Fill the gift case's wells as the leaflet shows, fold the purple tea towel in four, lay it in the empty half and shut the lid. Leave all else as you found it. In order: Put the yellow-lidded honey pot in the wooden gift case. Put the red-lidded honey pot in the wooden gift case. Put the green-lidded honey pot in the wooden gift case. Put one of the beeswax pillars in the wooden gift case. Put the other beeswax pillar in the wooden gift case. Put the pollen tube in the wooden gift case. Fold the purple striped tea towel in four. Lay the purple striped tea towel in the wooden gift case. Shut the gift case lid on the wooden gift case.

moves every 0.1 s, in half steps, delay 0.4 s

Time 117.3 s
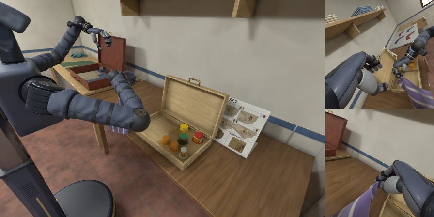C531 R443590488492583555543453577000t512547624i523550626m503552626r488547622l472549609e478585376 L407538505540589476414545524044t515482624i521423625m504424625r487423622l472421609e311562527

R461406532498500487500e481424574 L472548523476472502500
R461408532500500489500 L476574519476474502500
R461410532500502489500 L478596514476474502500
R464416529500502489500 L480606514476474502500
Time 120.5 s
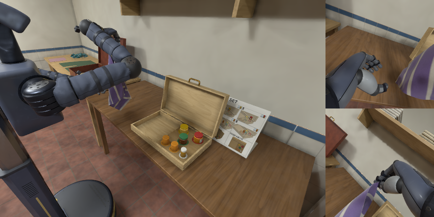C531 R423535505521582553529443577000t512547623i523550626m503552626r488547622l472549609e466546417 L381626526574557465457500410045t515483624i521423625m504423625r488422622l472421609e259579504

hold
hold
hold
hold
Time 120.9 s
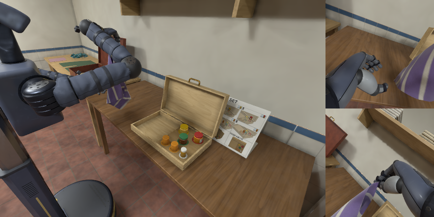C531 R423535505521582553529443577000t512547623i523550626m503552626r488547622l472549609e466546417 L381626526574557465457500410045t515483624i521423625m504423625r488422622l472421609e259579504

hold
hold
hold
hold
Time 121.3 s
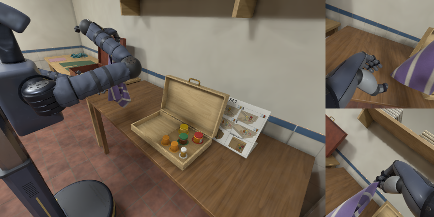C531 R423535505521582553529443577000t512547623i523550626m503552626r488547622l472549609e466546417 L381626526574557465457500410045t515483624i521423625m504423625r488422622l472421609e259579504

hold
hold
hold
hold
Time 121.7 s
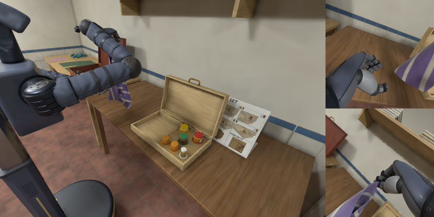C531 R423535505521582553529443577000t512547623i523550626m503552626r488547622l472549609e466546417 L381626526574557465457500410045t515483624i521423625m504423625r488422622l472421609e259579504

hold
hold
hold
hold
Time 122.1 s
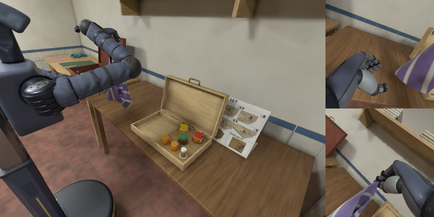C531 R423535505521582553529443577000t512547623i523550626m503552626r488547622l472549609e466546417 L381626526574557465457500410045t515483624i521423625m504423625r488422622l472421609e259579504

hold
hold
hold
hold
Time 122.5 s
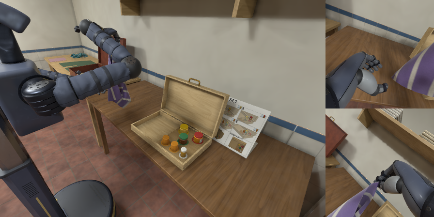C531 R423535505521582553529443577000t512547623i523550626m503552626r488547622l472549609e466546417 L381626526574557465457500410045t515483624i521423625m504423625r488422622l472421609e259579504

hold
hold
hold
hold
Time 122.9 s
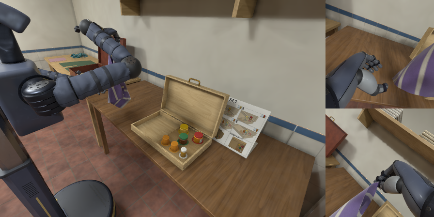C531 R423535505521582553529443577000t512547623i523550626m503552626r488547622l472549609e466546417 L381626526574557465457500410045t515483624i521423625m504423625r488422622l472421609e259579504

hold
hold
hold
hold
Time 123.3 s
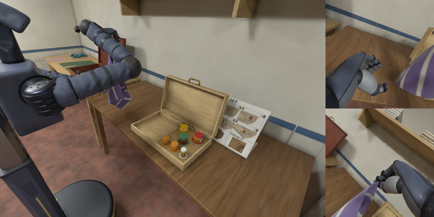C531 R423535505521582553529443577000t512547623i523550626m503552626r488547622l472549609e466546417 L381626526574557465457500410045t515483624i521423625m504423625r488422622l472421609e259579504

hold
hold
hold
hold
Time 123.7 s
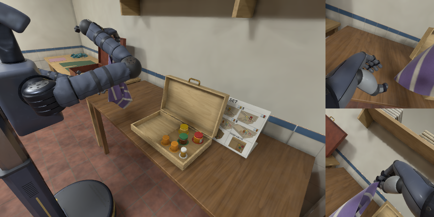C531 R423535505521582553529443577000t512547623i523550626m503552626r488547622l472549609e466546417 L381626526574557465457500410045t515483624i521423625m504423625r488422622l472421609e259579504

hold
hold
hold
hold
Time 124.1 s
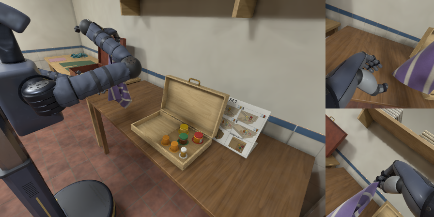C531 R423535505521582553529443577000t512547623i523550626m503552626r488547622l472549609e466546417 L381626526574557465457500410045t515483624i521423625m504423625r488422622l472421609e259579504

hold
hold
hold
hold
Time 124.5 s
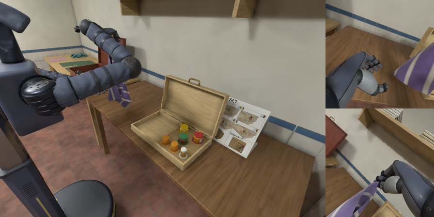C531 R423535505521582553529443577000t512547623i523550626m503552626r488547622l472549609e466546417 L381626526574557465457500410045t515483624i521423625m504423625r488422622l472421609e259579504

hold
hold
hold
hold
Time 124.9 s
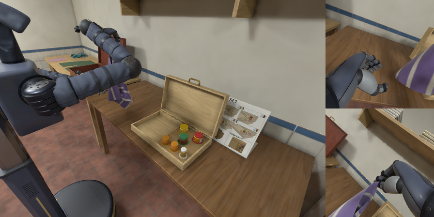C531 R423535505521582553529443577000t512547623i523550626m503552626r488547622l472549609e466546417 L381626526574557465457500410045t515483624i521423625m504423625r488422622l472421609e259579504

hold
hold
hold
hold
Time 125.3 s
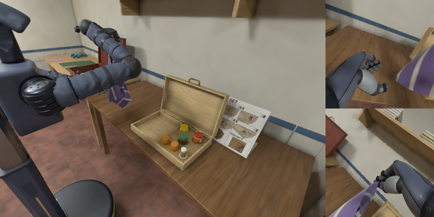C531 R423535505521582553529443577000t512547623i523550626m503552626r488547622l472549609e466546417 L381626526574557465457500410045t515483624i521423625m504423625r488422622l472421609e259579504

hold
hold
hold
hold
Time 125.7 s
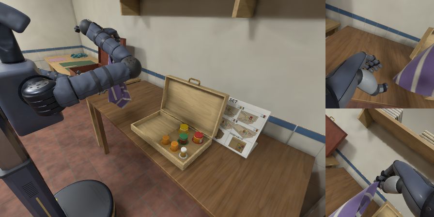C531 R423535505521582553529443577000t512547623i523550626m503552626r488547622l472549609e466546417 L381626526574557465457500410045t515483624i521423625m504423625r488422622l472421609e259579504

hold
hold
hold
hold
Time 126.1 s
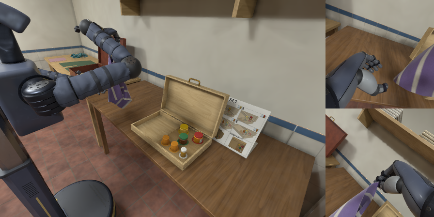C531 R423535505521582553529443577000t512547623i523550626m503552626r488547622l472549609e466546417 L381626526574557465457500410045t515483624i521423625m504423625r488422622l472421609e259579504

hold
hold
hold
hold
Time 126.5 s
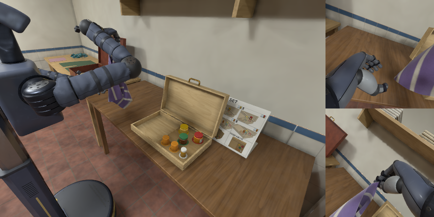C531 R423535505521582553529443577000t512547623i523550626m503552626r488547622l472549609e466546417 L381626526574557465457500410045t515483624i521423625m504423625r488422622l472421609e259579504

hold
hold
hold
hold
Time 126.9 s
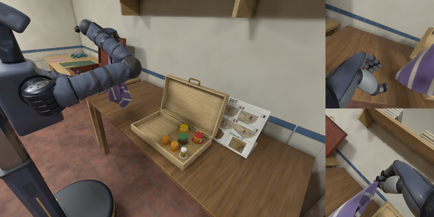C531 R423535505521582553529443577000t512547623i523550626m503552626r488547622l472549609e466546417 L381626526574557465457500410045t515483624i521423625m504423625r488422622l472421609e259579504

hold
hold
hold
R500494500 L500492500
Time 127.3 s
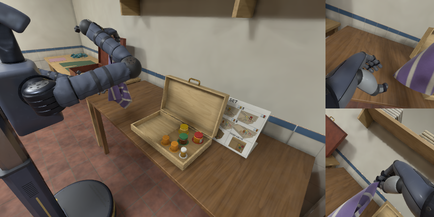C531 R423535505521582553529443577000t512547623i523550626m503552626r488547622l472549609e466546417 L381626526574557465457500410045t515483624i521423625m504423625r488422622l472421609e259579504

R500478500e500478497 L500478500e501478501
R501462499e500462497 L500464500e501462501
R500452497e500454500 L500452497e500454500
R500450497e499454501 L500450497e500454500
R499454499e500456500 L500454500e500456500
R500462500e501460499 L500462500e500462500
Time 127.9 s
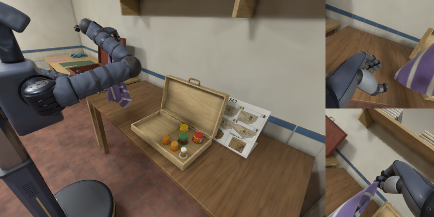C531 R423533505521582553529443577000t512547623i523550626m503552626r488547622l472549609e465544417 L381624526574557465457500410045t515483624i521423625m504423625r488422622l472421609e259577504

R500472500e503468497 L500474500e501470499
Re503486500 L500488500
hold
hold
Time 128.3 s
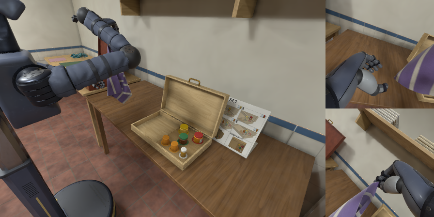C531 R423523504521582553529443577000t512547623i523550626m503552626r488547622l472549609e465534417 L381614526574557465457500410045t515483624i521423625m504423625r488422622l472421609e259566504

hold
hold
hold
hold
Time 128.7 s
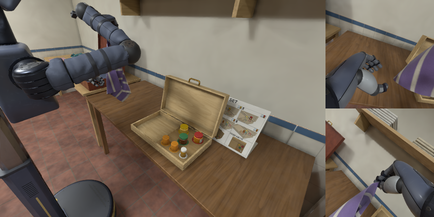C531 R424519504521582553529443577000t512547623i523550626m503552626r488547622l472549609e466530417 L381610526574557465457500410045t515483624i521423625m504423625r488422622l472421609e259562504

hold
hold
hold
R501502499500506503500
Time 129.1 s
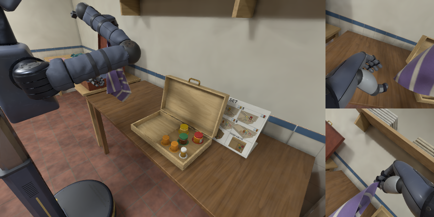C531 R423519505521582553529443577000t512547623i523550626m503552626r488547622l472549609e466530417 L381610526574557465457500410045t515483624i521423625m504423625r488422622l472421609e259562504

R501504496499514504500
R500504494497518506500
R500504494497520506500 L500500500
R503506494497522506500
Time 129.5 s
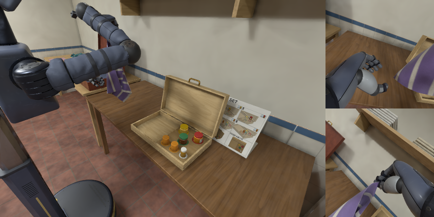C531 R424519505521582553529443577000t512547623i523550626m503552626r488547622l472549609e466530417 L381610526574557465457500410045t515483624i521423625m504423625r488422622l472421609e259562504

R503506494499522507500
R501506493499520507500e486484512
R504506493497520506500e487472504
R503506494497520506500e487466502
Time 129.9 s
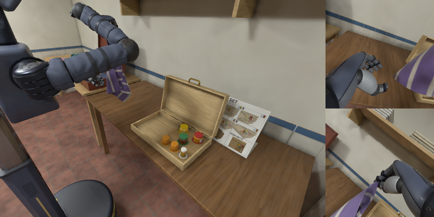C531 R424520503523584549541445573000t512547623i523550626m503552626r488547622l472549609e463528420 L381610526574557465457500410045t515483624i521423625m504423625r488422622l472421609e259562504

R501506493496522507500e486462500
R501506493496522507500e484460499
R503506494499520507500e484464499
R503506494499520507500e484466499
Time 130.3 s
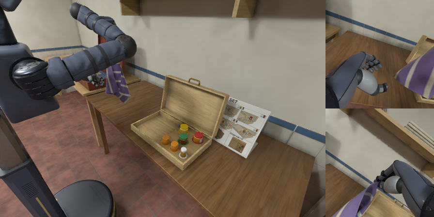C531 R425522502527586544555449566000t512547623i523550626m503552626r488547622l472549609e460524422 L381610526574557465457500410045t515483624i521423625m504423625r488422622l472421609e259562504

R503506494497520506500e483466500
R503506494497520506500e480466500
R501506493496522507500e480468500
R501504493497522509500e480470500
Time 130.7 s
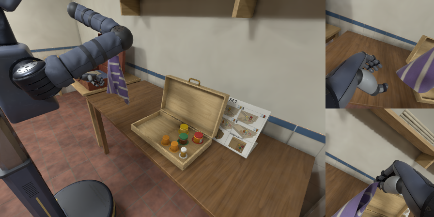C531 R425524501528588538567453557000t512547623i523550626m503552626r488547622l472549609e457516422 L381610526574557465457500410045t515483624i521423625m504423625r488422622l472421609e259562504

R503504494499520507500e479470499
R503506494497520506500e479470499
R504506493496520507500e477472500
R503506494497520509500e477474500
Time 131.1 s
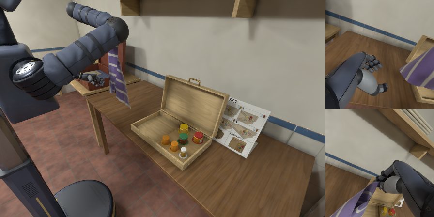C531 R426525499530590533577457548000t512548623i523550626m503552626r488547622l472549609e453509422 L381610526574557465457500410045t515483624i521423625m504423625r488422622l472421609e259562504

R503506494499522507500e477474500
R504506493497522506500e477474500
R503506494497520506500e476476499 L501500496t500498500i500503500m500502500r500503500l500502500
R503506494497520506500e476478499 L505504483501496501500t500494500i500502500m500501500
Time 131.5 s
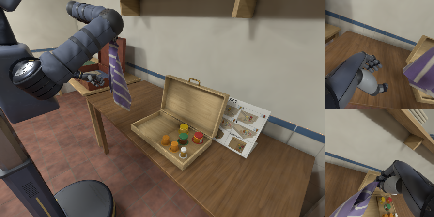C531 R427527498529592525587464534000t512548623i523550626m503552626r488547622l472549609e449503421 L381610526574557465457500410045t515483624i521423625m504423625r488422622l472421609e259562504

R504506493499520507500e477478500 L508504472506488500500t500498500i500502500m500502500
R503506491497520509500e477480500 L512502459511478497500t500494499i500502500
R503506491496522507500e473482502 L513502449515470496500t500501500i500501500
R504504493497522506500e473482502 L515502442515468496500
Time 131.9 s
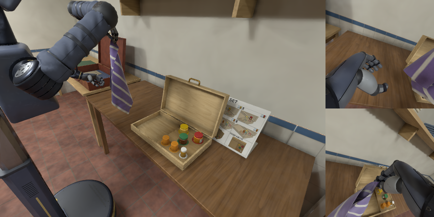C531 R427529496528594519593468520000t512548623i523550626m503552626r488547622l472549609e444497421 L381610526574557465457500410044t515483624i521423625m504424625r488423622l472421609e259563504

R503504494499520507500e475482500 L517504439515468496500
R503506494499520507500e476486502 L520506439517466494500
R504508493497520506500 L522506437517466494500t500501500
R507506493497520506500 L520506436515468496500e562604396
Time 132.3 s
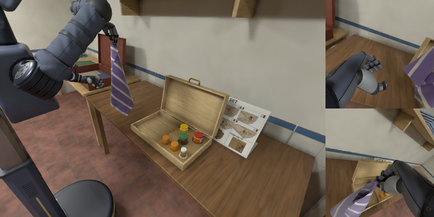C531 R428530494525596513596474506000t512548623i523550626m503552626r488547622l472549609e438493422 L383611518579558481471508405037t515478624i521426625m504426625r488425622l472423609e259577497

R506506494497520509500e489500509 L522506437517468497500e566586391
R503508494497522509500e482494507 L523506436517468497500e570572387
R503506494497522506500e479492505 L522506437515468496500e568554390
R504506493497520506500e480492503 L520504439515466496500e568540399
